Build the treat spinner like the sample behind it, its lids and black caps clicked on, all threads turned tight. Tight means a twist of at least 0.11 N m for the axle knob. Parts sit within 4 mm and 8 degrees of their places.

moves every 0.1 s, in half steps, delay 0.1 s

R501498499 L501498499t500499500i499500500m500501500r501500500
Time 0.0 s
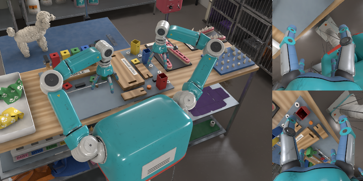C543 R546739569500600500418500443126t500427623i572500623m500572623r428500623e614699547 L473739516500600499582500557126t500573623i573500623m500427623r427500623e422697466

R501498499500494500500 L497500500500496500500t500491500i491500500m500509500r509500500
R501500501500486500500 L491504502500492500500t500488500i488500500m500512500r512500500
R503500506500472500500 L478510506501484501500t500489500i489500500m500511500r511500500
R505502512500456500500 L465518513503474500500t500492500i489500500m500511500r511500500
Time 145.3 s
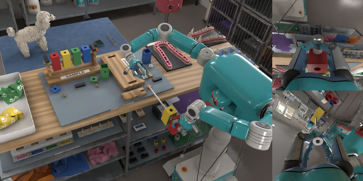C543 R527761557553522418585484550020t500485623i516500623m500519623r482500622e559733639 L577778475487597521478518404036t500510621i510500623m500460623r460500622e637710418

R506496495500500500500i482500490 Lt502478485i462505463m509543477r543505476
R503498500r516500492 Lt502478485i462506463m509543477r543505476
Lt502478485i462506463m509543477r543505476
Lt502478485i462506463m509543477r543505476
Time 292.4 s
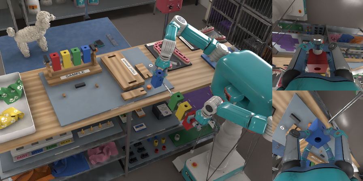C543 R551756563490599513416499446043t500473622i528500622m500529622r472500622e576711626 L599780486486596523478520405036t500510621i510500623m500460622r460500622e659712428

Ri456499468m503455468 Lt502478484i462508463m509541478r542505477
Ri456499468m503455468 Lt502478484i462508463m509541478r542505477
Ri456499468m503455468 Lt502478485i462508463m509541479r542505477
Ri456499468m503455468 Lt502478485i462508463m509541479r542505477
Ri456499468m503455468 Lt502478485i462508463m509541479r542505477
Ri456499468m503455468r543499468 Lt502478485i462508463m509541479r542505477
Ri456499468m503455468r543499468 Lt502478485i462508463m509541479r542505477
Ri456499468m503455468r543499468 Lt502478484i462508463m509541478r542505477
Ri456499468m503455468r543499468 Lt502478484i462508463m509541478r542505477
Ri456499468m503455468r543499468 Lt502478485i462508463m509541479r542505477
Ri456499468m503455468r543499468 Lt502478485i462508463m509541479r542505477
Ri456499468m503455468r543499468 Lt502478485i462508463m509541479r542505477
Ri456499468m503455468r543499468 Lt502478485i462508463m509541479r542505477
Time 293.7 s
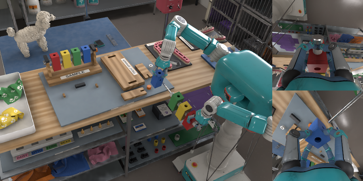C543 R551756563490599513416499446043t500473622i528500622m500529622r472500621e576711626 L599780486486596523478520405036t500510621i510500623m500460622r460500622e659712428

Ri456499468m503455468r543499468 Lt502478485i462508463m509541479r542505477
Ri456499468m503455468r543499468 Lt502478484i462508463m509541478r542505477
Ri456499468m503455468r543499468 Lt502478484i462508463m509541478r542505477
Ri456499468m503455468r543499468 Lt502478485i462508463m509541479r542505477
Ri456499468m503455468r543499468 Lt502478485i462508463m509541479r542505477
Ri456499468m503455468r543499468 Lt502478485i462508463m509541479r542505477
Ri456499468m503455468r543499468 Lt502478485i462508463m509541479r542505477
Ri456499468m503455468r543499468 Lt502478485i462508463m509541479r542505477
Ri456499468m503455468r543499468 Lt502478484i462508463m509541478r542505477
Ri456499468m503455468r543499468 Lt502478484i462508463m509541478r542505477
Ri456499468m503455468r543499468 Lt502478485i462508463m509541479r542505477
Ri456499468m503455468r543499468 Lt502478485i462508463m509541479r542505477
Rm503455468r543499468 Lt502478485i462508463m509541479r542505477
Rm503455468r543499468 Lt502478485i462508463m509541479r542505477
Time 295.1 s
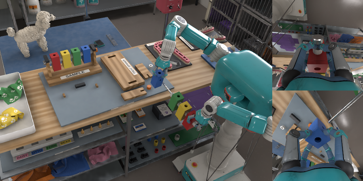C543 R551756563490599513416499446043t500473622i528500622m500529622r472500621e576711626 L599780486486596523478520405036t500510621i510500623m500460622r460500622e659712428

Rm503455468r543499468 Lt502478485i462508463m509541479r542505477
Rm503455468r543499468 Lt502478484i462508463m509541478r542505477
Rm503455468r543499468 Lt502478484i462508463m509541478r542505477
Rm503455468r543499468 Lt502478485i462508463m509541479r542505477
Ri456499467m503455468r543499468 Lt502478485i462508463m509541479r542505477
Ri456499467m503455468r543499468 Lt502478485i462508463m509541479r542505477
Rm503455468r543499468 Lt502478485i462508463m509541479r542505477
Rm503455468r543499468 Lt502478485i462508463m509541479r542505477
Rm503455468r543499468 Lt502478484i462508463m509541478r542505477
Rm503455468r543499468 Lt502478484i462508463m509541478r542505477
Rm503455468r543499468 Lt502478485i462508463m509541479r542505477
Rm503455468r543499468 Lt502478485i462508463m509541479r542505477
Rm503455468r543499468 Lt502478485i462508463m509541479r542505477
Ri456499467m503455468r543499468 Lt502478485i462508463m509541479r542505477
Ri456499467m503455468r543499468 Lt502478485i462508463m509541479r542505477
Ri456499467m503455468r543499468 Lt502478484i462508463m509541478r542505477
Ri456499467m503455468r543499468 Lt502478484i462508463m509541478r542505477
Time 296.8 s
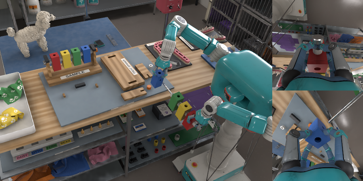C543 R551756563490599513416499446043t500473622i528500622m500529622r472500621e576711626 L599780486486596523478520405036t500510621i510500623m500460622r460500622e659712428

Ri456499467m503455468r543499468 Lt502478485i462508463m509541479r542505477
Ri456499467m503455468r543499468 Lt502478485i462508463m509541479r542505477
Ri456499467m503455468r543499468 Lt502478485i462508463m509541479r542505477
Ri456499467m503455468r543499468 Lt502478485i462508463m509541479r542505477
Ri456499467m503455468r543499468 Lt502478485i462508463m509541479r542505477
Ri456499467m503455468r543499468 Lt502478484i462508463m509541478r542505477
Ri456499467m503455468r543499468 Lt502478484i462508463m509541478r542505477
Ri456499467m503455468r543499468 Lt502478485i462508463m509541479r542505477
Ri456499467m503455468r543499468 Lt502478485i462508463m509541479r542505477
Ri456499467m503455468r543499468 Lt502478485i462508463m509541479r542505477
Ri456499467m503455468r543499468 Lt502478485i462508463m509541479r542505477
Ri455499467m503455468r543499468 Lt502478485i462508463m509541479r542505477
Ri455499467m503455468r543499468 Lt502478484i462508463m509541478r542505477
Ri455499467m503455468r543499468 Lt502478484i462508463m509541478r542505477
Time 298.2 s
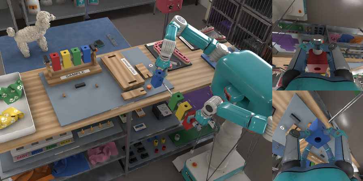C543 R551756563490599513416499446043t500473622i528500622m500529622r472500621e576711626 L599780486486596523478520405036t500510621i510500623m500460622r460500622e659712428

Ri455499467m503455468r543499468 Lt502478485i462508463m509541479r542505477
Ri455499467m503455468r543499468 Lt502478485i462508463m509541479r542505477
Ri455499467m503455468r543499468 Lt502478485i462508463m509541479r542505477
Ri455499467m503456468r543499468 Lt502478485i462508463m509541479r542505477
Ri455499467m503456468r543499468 Lt502478485i462508463m509541479r542505477
Ri455499467m503455468r543499468 Lt502478484i462508463m509541478r542505477
Ri455499467m503455468r543499468 Lt502478484i462508463m509541478r542505477
Ri455499467m503455468r543499468 Lt502478485i462508463m509541479r542505477
Ri455499467m503456468r543499468 Lt502478485i462508463m509541479r542505477
Ri455499467m503456468r543499468 Lt502478485i462508463m509541479r542505477
Ri455499467m503456468r543499468 Lt502478485i462508463m509541479r542505477
Ri455499467m503455468r543499468 Lt502478485i462508463m509541479r542505477
Ri455499467m503455468r543499468 Lt502478484i462508463m509541478r542505477
Ri455499467m503456468r543499468 Lt502478484i462508463m509541478r542505477
Ri455499467m503456468r543499468 Lt502478485i462508463m509541479r542505477
Ri455499467m503456468r543499468 Lt502478485i462508463m509541479r542505477
Ri455499467m503455468r543499468 Lt502478485i462508463m509541479r542505477
Ri455499467m503456468r543499468 Lt502478485i462508463m509541479r542505477
Ri455499467m503456468r543499468 Lt502478484i462508463m509541478r542505477
Ri455499467m503456468r543499468 Lt502478484i462508463m509541478r542505477
Ri455499467m503456468r543499468 Lt502478485i462508463m509541479r542505477
Ri455499467m503456468r543499468 Lt502478485i462508463m509541479r542505477
Ri455499467m503456468r543499468 Lt502478485i462508463m509541479r542505477
Ri455499467m503456468r543499468 Lt502478485i462508463m509541479r542505477
Ri455499467m503456468r543499468 Lt502478485i462508463m509541479r542505477
Ri455499467m503456468r543499468 Lt502478484i462508463m509541478r542505477
Ri455499467m503456468r543499468 Lt502478484i462508463m509541478r542505477
Ri455499467m503456468r543499468 Lt502478485i462508463m509541479r542505477
Ri455499467m503456468r543499468 Lt502478485i462508463m509541479r542505477
R504496499i455499467m503456468r543499468 Lt502478485i462508463m509541479r542505477
R506494497i455499467m503456468r543499468 Lt502478485i462508463m509541479r542505477
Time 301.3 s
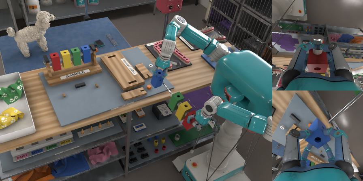C543 R551756562490599513416499446043t500473622i528500622m500529622r472500621e576711625 L599780486486596523478520405036t500510621i510500623m500460622r460500622e659712428

R507494496i455499467m503456468r543499468 Lt502478485i462508463m509541479r542505477
R510494493501500501500i455499467m503456468r543499468 Lt502478484i462508463m509541478r542505477
R510496493i455499467m503456468r543499468 Lt502478484i462508463m509541478r542505477
R509496492i455499467m503456468r543499468 Lt502478485i462508463m509541479r542505477
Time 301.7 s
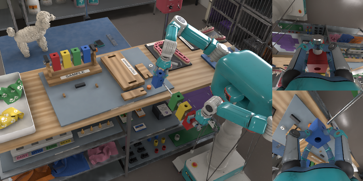C543 R552756561490599514416499446043t500473622i528500622m500529622r472500621e576710624 L599780486486596523478520405036t500510621i510500623m500460622r460500622e659712428

R509498492i455499467m503456468r543499468 Lt502478485i462508463m509541479r542505477
R509498492i455499467m503456468r543499468 Lt502478485i462508463m509541479r542505477
R509498492i455499467m503456468r543499468 Lt502478485i462508463m509541479r542505477
R509498492i455499467m503456468r543499468 Lt502478485i462508463m509541479r542505477
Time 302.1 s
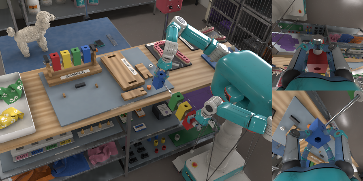C543 R553756559490599514416499446043t500473622i528500622m500529622r472500621e576710623 L599780486486596523478520405036t500510621i510500623m500460622r460500622e659712428

R509498492i455499467m503456468r543499468 Lt502478484i462508463m509541478r542505477
R509498492i455499467m503456468r543499468 Lt502478484i462508463m509541478r542505477
R508498490i455499467m503456468r543499468 Lt502478485i462508463m509541479r542505477
R508500490i455499467m503456468r543499468 Lt502478485i462508463m509541479r542505477
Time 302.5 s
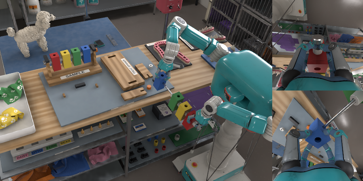C543 R555757557490599514416499446043t500473622i528500622m500529622r472500621e575710621 L599780486486596523478520405036t500510621i510500623m500460622r460500622e659712428

R509500492i455499467m503456468r543499468 Lt502478485i462508463m509541479r542505477
R509498492i455499467m503456468r543499468 Lt502478485i462508463m509541479r542505477
R509498492i455499467m503456468r543499468 Lt502478484i462508463m509541478r542505477
R509498492i455499467m503456468r543499468 Lt502478484i462508463m509541478r542505477
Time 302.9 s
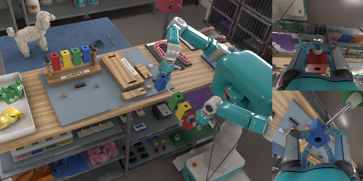C543 R556757555490599514416499446043t500473622i528500622m500529622r472500621e575710619 L599780486486596523478520405036t500510621i510500623m500460622r460500622e659712428

R509498492i455499467m503456468r543499468 Lt502478485i462508463m509541479r542505477
R509498492i455499467m503456468r543499468 Lt502478485i462508463m509541479r542505477
R508498490i455499467m503456468r543499468 Lt502478485i462508463m509541479r542505477
R508498490i455499467m503456468r543499468 Lt502478485i462508463m509541479r542505477
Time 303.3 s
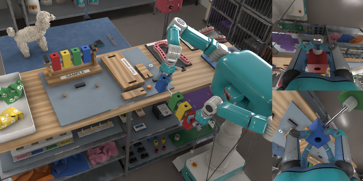C543 R557758553490599514416499446043t500473622i528500622m500529622r472500621e574710618 L599780486486596523478520405036t500510621i510500623m500460622r460500622e659712428

R509498492i455499467m503456468r543499468 Lt502478484i462508463m509541478r542505477
R509498492i455499467m503456468r543499468 Lt502478484i462508463m509541478r542505477
R509498492i455499467m503456468r543499468 Lt502478485i462508463m509541479r542505477
R509498492i455499467m503456468r543499468 Lt502478485i462508463m509541479r542505477
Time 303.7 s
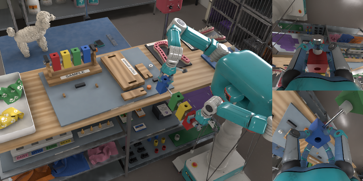C543 R559758551490599514416499446043t500473622i528500622m500529622r472500621e574710616 L599780486486596523478520405036t500510621i510500623m500460622r460500622e659712428

R509500492i455499467m503456468r543499468 Lt502478485i462508463m509541479r542505477
R509500492i455499467m503456468r543499468 Lt502478485i462508463m509541479r542505477
R509498492i455499467m503456468r543499468 Lt502478485i462508463m509541478r542505477
R508498490i455499467m503456468r543499468e502492490 Lt502478484i462508463m509541478r542505477
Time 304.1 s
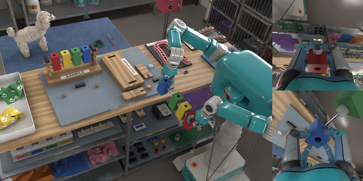C543 R560759549490599514416499446043t500473622i528500622m500529622r472500621e574710614 L599780486486596523478520405036t500510621i510500623m500460622r460500622e659712428

R508498490i455499467m503456468r543499468 Lt502478485i462508463m509541479r542505477
R507498493i455499467m503456468r543499468 Lt502478485i462508463m509541479r542505477
R507498496i455499467m503456468r543499468 Lt502478485i462508463m509541479r542505477
R506496497i455499467m503456468r543499468 Lt502478485i462508463m509541478r542505477
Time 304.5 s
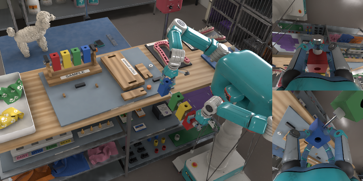C543 R561759547490599514416499446043t500473622i528500622m500529622r472500621e574709612 L599780486486596523478520405036t500510621i510500623m500460622r460500622e659712428

R504496499i455499467m503456468r543499468 Lt502478484i462508463m509541478r542505477
Ri455499467m503456468r543499468 Lt502478485i462508463m509541479r542505477
Ri455499467m503456468r543499468 Lt502478485i462508463m509541479r542505477
Ri455499467m503456468r543499468 Lt502478485i462508463m509541479r542505477
Ri455499467m503456468r543499468 Lt502478485i462508463m509541479r542505477
Ri455499467m503456468r543499468 Lt502478484i462508463m509541478r542505477
Ri455499467m503456468r543499468 Lt502478484i462508463m509541478r542505477
R503496500i455499467m503456468r543499468 Lt502478485i462508463m509541479r542505477
R506496497i455499467m503456468r543499468 L501492501t502478485i462508463m509541479r542505477
R509498492i455499467m503456468r543499468 L503490503t502478485i462508463m509541479r542505477
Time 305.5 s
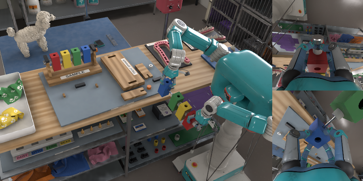C543 R562759546490599514416499446043t500473622i528500622m500529622r472500621e574709612 L599780486486596523478520405036t500510621i510500623m500460622r460500622e659712428

R515498487500502500500i455499467m503456468 L501488504506502503500t502478485i462508463m509541478r542505477
R519500480i455499467m503456468 L500488506507502505500t502478485i462508463m509541478r542505477
R522500477i455499467m503456468 L500488506t502478485i462508463m509541478r542505477
R519500480499502499500i455499467m503456468 L500486506505502506500t502478485i462508463m509541478r542505477
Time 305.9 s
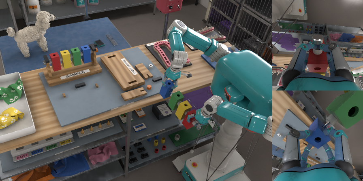C543 R565760542490599514415499447043t500473622i528500622m500529622r472500621e574709608 L598779487485596524477521405036t500509621i510500623m500460622r460500622e659712428

R515500487i455499467m503456468 Lt502478485i462508463m509541478r542504477
R509500492i455499467m503456468 L500490503t502478485i462508463m509541478r542504477
Ri455499467m503456468 Lt502478485i462508464m509541479r542504477
R503498500i455499467m503456468 Lt502478485i462508464m509541479r542504477
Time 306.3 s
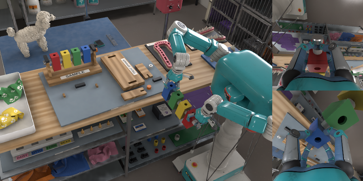C543 R567760540491599513415499447043t500473622i528500622m500529622r472500621e574709606 L598779488485596524476520405036t500509621i510500623m500460622r460500622e659712428

Ri455499467m503456468 Lt502478485i462508463m509542478r542504477
Ri455499467m503456468 Lt502478485i462508463m509542478r542504477
Ri455499467m503456468 Lt502478485i462508463m509542478r542504477
Ri455499467m503456468 L501492501t502478485i462508464m509541479r542504477
Ri455499467m503456468 Lt502478485i462508464m509541479r542504477
Ri455499467m503456468 L501490501t502478485i462508464m509542479r542504477
R504498502i455499467m503456468 Lt502478485i462508463m509542478r542504477
Ri455499467m503456468 Lt502478485i462508464m509542478r542504477
Ri455499467m503456468 Lt502478485i462508464m509542478r542504477
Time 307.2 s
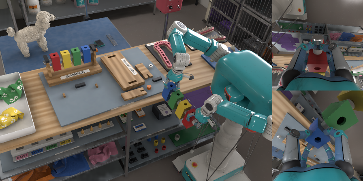C543 R567760540491599513415499447043t500473622i528500622m500529622r472500621e574709606 L598778488485596524476520405036t500509621i510500622m500460623r460500622e659711428

R501498501i455499467m503456468 Lt502478485i462508464m509542478r542504477
Ri455499467m503456468 Lt502478485i462508464m509542478r542504477
Rm503456469r543499469 Lt502478485i462508464m509542478r542504477
Ri456499468m503456469r543499469 Lt502478485i462508464m509542478r542504477
Ri455499467m503456468 Lt502478485i462508464m509542478r542504477
Ri455499467m503456468 Lt502478485i462508464m509542478r542504477
Ri455499467m503456468 Lt502478485i462508464m509542478r542504477
Ri455499467m503456468 Lt502478485i462508464m509542478r542504477
Ri455499467m503456468 Lt502478485i462508464m509542478r542504477
Ri455499467m503456468 Lt502478485i462508464m509542478r542504477
Ri455499467m503456468 Lt502478485i462508464m509542478r542504477
Rm503456469r543499469 Lt502478485i462508464m509542478r542504477
Ri456499468m503456469r543499469 Lt502478485i462508464m509542478r542504477
Ri455499467m503456468 Lt502478485i462508464m509542478r542504477
Rt500527486i461499476m502462477r537499477 Lt502478485i462508464m509542478r542504477
Rt500511496i483500494m502483494r516500494 Lt502478485i462508464m509542478r542504477
Rt500499500i500500501m500500501r500500501 Lt502478485i462508464m509542478r542504477
Rt500498500i502500500m500502500r499500500 Lt502478485i462508464m509542478r542504477
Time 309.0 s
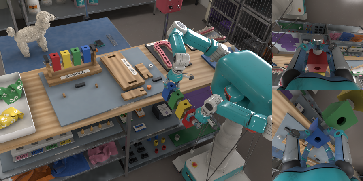C543 R567760540491599513415499447044t500472622i529500623m500530622r471500622e574709606 L598778488485596524476520405036t500509621i510500623m500460623r460500622e659711428

Rt500497500i502500500m500502500r498500500 Lt502478485i462508464m509542478r542504477
Rt500497499i503500499m500503499r498500499 Lt502478485i462508464m509542478r542504477
Rt500498500 Lt502478485i462508464m509542478r542504477
Lt502478485i462508464m509542478r542504477
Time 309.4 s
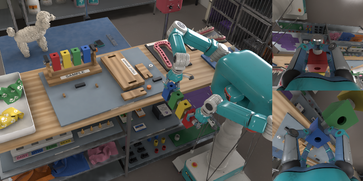C543 R567760540491599513415499447052t500468622i532500622m500533622r468500622e574709606 L598778488485596524476520405036t500509621i510500623m500460623r460500622e659711428

Ri502500500r499500500 Lt502478485i462508464m509542478r542504477
Lt502478485i462508464m509542478r542504477
R503496500 Lt502478485i462508464m509542478r542504477
R503490500i501500501 Lt502478485i462508464m509542478r542504477
R504482502499500501500 Lt502478485i462508464m509542478r542504477
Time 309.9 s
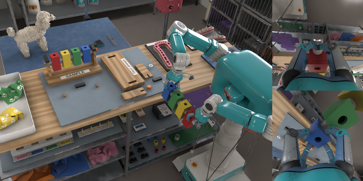C543 R567760540491599513415499447053t500468622i533500622m500534622r468500622e574709606 L598778488485596524476520405036t500509621i510500623m500460623r460500622e659711428

R504476510499504501500 Lt502478485i462508464m509542478r542504477
R499470525499508501500t500499500i501500500r498500500 L504494502t502478485i462508464m509542478r542504477
R492476553496516501500m500501501r498500501 L504494502506500503500t502478485i462508464m509542478r542504477
R485486581494526500500t500498501 Lt502478485i462508464m509542478r542504477
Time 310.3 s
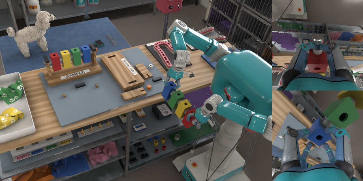C543 R566755543491599512413498451054t500467622i535500623m500534622r467500622e575707612 L598778488484596525476521405036t500509621i510500623m500460623r460500622e659712428

R479498605494532500500t500498501i501500500e519506604 Lt502478485i462508464m509542478r542504477
R475506618493536501500r499500500e528512615 Lt502478485i462508464m509542478r542504477
R474514623493538501500r499500500e537518615 Lt502478485i462508464m509542478r543504477
R474520623494538500500t500499500 Lt502478485i462508464m509542478r542504477
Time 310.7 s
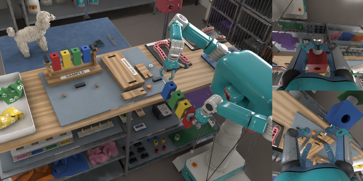C543 R561756566493599509403496475057t500465623i535500623m500535623r465500623e581710636 L598778488484596525476521405036t500509621i510500623m500460623r460500622e659712428

R474526623494538500500 Lt502478485i462508464m509542478r542504477
R474536623494538500500 Lt502478485i462508464m509542478r542504477
R471550623494538500500 Lt502478485i462508464m509542478r543504477
R473562622494536500500 Lt502478485i462508464m509542478r543504477
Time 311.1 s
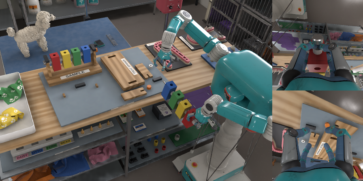C543 R555764593496600506400496504058t500464623i535500623m500535623r465500623e593717657 L598778488484596525476521405036t500509621i510500623m500460623r460500622e659712428

R473572622496536498500 Lt502478485i462508464m509542478r543504477
R473578622494538497500 Lt502478485i462508464m509542478r542504477
R474582621494538497500 Lt502478485i462508464m509542478r543504477
R475582615496534498500 Lt502478485i462508464m509542478r543504477
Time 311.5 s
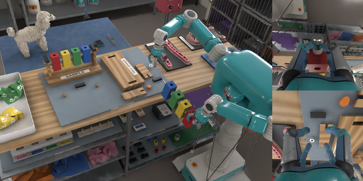C543 R548781620499600502405499532058t500464623i535500623m500535623r465500623e604721668 L598778488484596525476521405036t500509621i510500623m500460623r460500622e659712428

R480574594497528500500 Lt502478485i462508464m509542478r543504477
R484562571497522500500 Lt502478485i462508464m509542478r543504477
R492542542500514500500 Lt502478485i462508464m509542478r543504477
R498524518500506500500 Lt502478485i462508464m509542478r543504477
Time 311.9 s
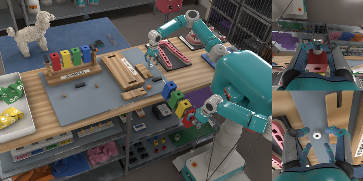C543 R544796639501600500413501550058t500464623i535500623m500535623r465500623e607723670 L598778488484596525476521405036t500509621i510500623m500460623r461500622e659712428

R500510506 Lt502478485i462508464m509542478r543504477
R501500501 Lt502478485i462508464m509542478r543504477
Lt502478485i462508464m509542478r543504477
Lt502478485i462508464m509542478r543504477
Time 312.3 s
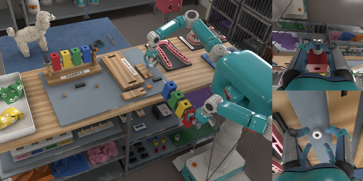C543 R543799640501600500414501551058t500464623i535500623m500535623r465500623e606723670 L598778488484596525476521405036t500509621i510500623m500460623r461500622e659712428

Lt502478485i462508464m509542478r543504477
Lt502478485i462508464m509542478r543504477
Lt502478485i462508464m509542478r543504477
Lt502478485i462508464m509542478r543504477
R500496500 Lt502478485i462508464m509542478r543504477
Lt502478485i462508464m509542478r543504477
Lt502478485i462508464m509542478r543504477
R503496500 Lt502478485i462508464m509542478r543504476
Rt500504500i496500500m500495500r504500500 Lt502478485i462508464m509542478r543504476
Lt502478485i462508464m509542478r543504477
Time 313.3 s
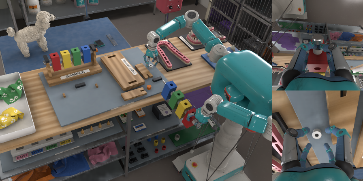C543 R543799640501600500414501551057t500464623i535500623m500535623r465500623e606723670 L598778488484596525476521405036t500509621i510500623m500460623r461500622e659712428

Rt500504500i496500500m500495500r504500500 Lt502478485i462508464m509542478r543504477
Rt500504500i496500500m500495500r504500500 Lt502478485i462508464m509542478r543504476
Rt500504500i496500500m500496500r504500500 Lt502478485i462508464m509542478r543504476
Rt500504500i496500500m500497500r504500500 Lt502478485i462508464m509542478r543504476
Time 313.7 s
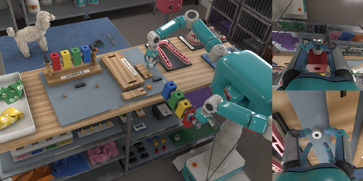C543 R543799640501600500414501551046t500470623i530500623m500529623r470500623e606723670 L598778488484596525476521405036t500509621i510500623m500460623r461500622e659712428

Rt500502500m500497499 Lt502478485i462508464m509542478r543504477
Rt500507498i490500497m500489496r510500497 Lt502478485i462508464m509542478r543504477
Rt500501500i498500500m500497500r502500500 Lt502478485i462508464m509542478r543504476
Rt500507498i490500497m500491497r509500497 Lt502478485i462508464m509542478r543504476
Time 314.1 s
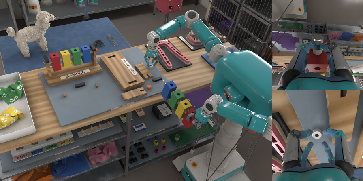C543 R543799640501600500414501551034t500475622i524500622m500522621r476500622e606723670 L598778488484596525476521405036t500509621i510500623m500460623r461500622e659712428

R503500500t500497501i504500502m500505502r496500502 Lt502478485i462508464m509542478r543504476
R504504499500502503500t500497501 Lt502478485i462508464m509542478r543504476
R506512500r495500502 Lt502478485i462508464m509542478r543504476
R506520500 Lt502478485i462508464m509542478r543504476
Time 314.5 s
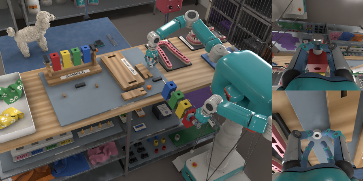C543 R544800639500600500414500552037t500474623i525500623m500524623r475500623e607723670 L598778488484596525476521405036t500509621i510500623m500460623r461500622e659712428

R503522500i501500500 Lt502478485i462508464m509542478r543504476
R503516500 Lt502478485i462508464m509542478r543504476
R503508500 Lt502478485i462508464m509542478r543504476
Lt502478485i463508464m509542478r543504476
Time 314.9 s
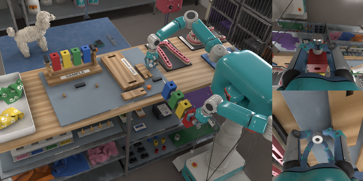C543 R544804639500600500415500552040t500473623i527500623m500526623r474500623e606724670 L598778488484596525476521405036t500509621i510500623m500460623r461500622e659712428

Lt502478485i463508464m509542478r543504476
Lt502478485i463508464m509542478r543504476
Lt502478485i463508465m509542478r543504477
Rt500505500i495500500m500495500r505500500 Lt502478485i463508465m509542478r543504477
Lt502478485i463508464m509542478r543504476
Rt500505500i495500500m500495500r505500500 Lt502478485i463508464m509542478r543504476
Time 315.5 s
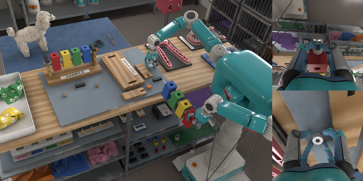C543 R544804639500600500414500552036t500476623i525500623m500524623r476500623e606724670 L598778488484596525476521405036t500509621i510500622m500460623r461500622e659712428

Rt500505500i495500500m500495500r505500500 Lt502478485i463508465m509542478r543504477
Rt500505500i495500500m500495500r505500500 Lt502478485i463508465m509542478r543504477
Rt500505500i495500500m500495500r505500500 Lt502478485i463508465m509542478r543504477
Rt500499500m500499500r501500500 Lt502478485i463508465m509542478r543504477
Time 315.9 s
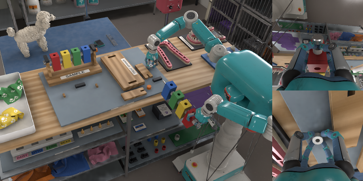C543 R544804639499600500414500552026t500481623i520500624m500520624r480500623e606724670 L598778488484596525476521405036t500509621i510500622m500460623r461500622e659712428

Rt500506497i491500496m500490496r509500496 Lt502478485i463508465m509542478r543504477
Rt500512493i482500490m500481490r518500490 Lt502478485i463508465m509542478r543504477
Rt500518490i476500485m500475485r525500485 Lt502478485i463508465m509542478r543504477
R501494501t500516491i477500486r524500486 Lt502478485i463508465m509542478r543504477
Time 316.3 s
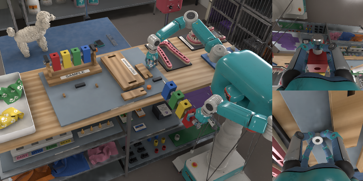C543 R544804639499600500414500552022t500482622i518500623m500518623r482500623e606724670 L598778488484596525476521405036t500509621i510500622m500460623r461500622e659712428

R501488501t500515492i478500487m500477487r523500487 Lt502478485i463508465m509542478r543504477
R502476496499502499500 Lt502478485i463508465m509542478r543504477
R504464486493504495500 Lt502478485i463508464m509542477r543504476
R503452470483506491500 Lt502478485i463508464m509542477r543504476
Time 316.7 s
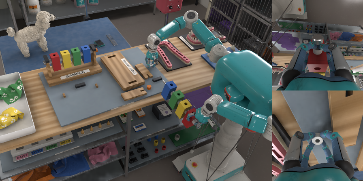C543 R544801639501600499415501553021t500483622i517500622m500517623r483500622e606723670 L598778488484596525476521405036t500509621i510500622m500460623r461500622e659712428

R503444446473510482500 Lt502478485i463508465m509542478r543504477
R504442421462514473500 Lt502478485i463508465m509542478r543504477
R503442402452518465500 Lt502478485i463508465m509542478r543504477
R505442393448520458500e453500467 Lt502478485i463508464m509542477r543504476
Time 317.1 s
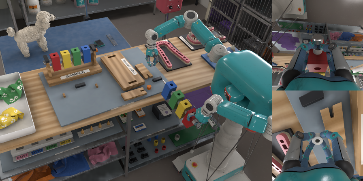C543 R545790624515596475422527557021t500483622i517500622m500517622r483500622e601724667 L598778488484596525476521405036t500509621i510500622m500460623r461500622e659712428

R504442388448520455500 Lt502478485i463508464m509542477r543504476
R504442386450518454500 Lt502478485i463508465m509542478r543504477
R508446387450518451500 Lt502478485i463508465m509542478r543504477
R507446388451514450500 Lt502478485i463508464m509542477r543504476
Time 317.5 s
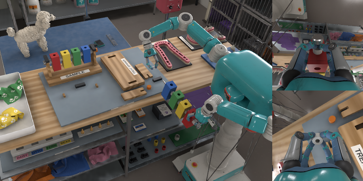C543 R546777599538569439447571547021t500483622i517500622m500517622r483500622e591725658 L598778488484596525476521405036t500509621i510500622m500460623r461500622e659712428

R507446391453512451500 Lt502478485i463508464m509542477r543504476
R509452397458510454500 Lt502478485i463508464m509542477r543504476
R511462414466506463500e472516469 Lt502478485i463508465m509542478r543504477
R511476438477504475500 Lt502478485i463508464m509542477r543504476
